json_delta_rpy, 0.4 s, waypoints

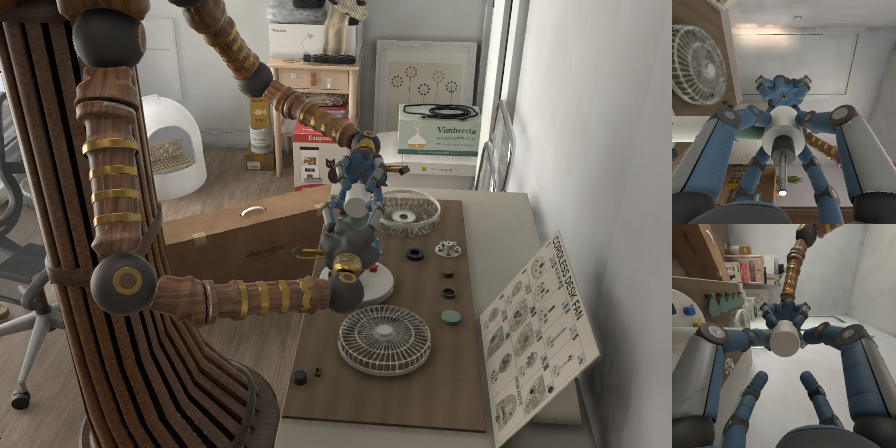R 523 -80 1057, -1 100 0, 71 1 71, 80, tips 0 -50 179, 50 0 179, 0 50 178, -50 0 179. L 525 31 1059, 0 -100 -1, 70 0 71, 54, tips 0 36 179, 36 -1 179, -1 -38 179, -37 0 179. Base. Camera 623 -1470 1886, -9 85 -52, 99 10 0

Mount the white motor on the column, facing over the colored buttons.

{"right": {"rotation": {"roll": 0.5, "pitch": 0.0, "yaw": -0.5}, "thumb": {"thumb_x": 0.0, "thumb_y": 0.3, "thumb_z": -0.1}, "index": {"index_x": 0.1, "index_y": 0.0, "index_z": -0.1}, "middle": {"middle_x": 0.0, "middle_y": 0.0, "middle_z": -0.1}, "ring": {"ring_x": -0.1, "ring_y": 0.0, "ring_z": -0.1}}, "left": {"position": {"x": 2.0, "y": 30.4, "z": 0.0}, "rotation": {"roll": 0.1, "pitch": -0.2, "yaw": 0.2}, "grip": 0.34, "thumb": {"thumb_x": 0.0, "thumb_y": 9.5, "thumb_z": 0.1}, "index": {"index_x": 9.5, "index_y": 1.0, "index_z": -0.8}, "middle": {"middle_x": 0.1, "middle_y": -8.9, "middle_z": -1.1}, "ring": {"ring_x": -9.3, "ring_y": -0.1, "ring_z": 0.0}}, "base": {"forward": 0.1, "left": -0.1, "turn_left": 0.0}}
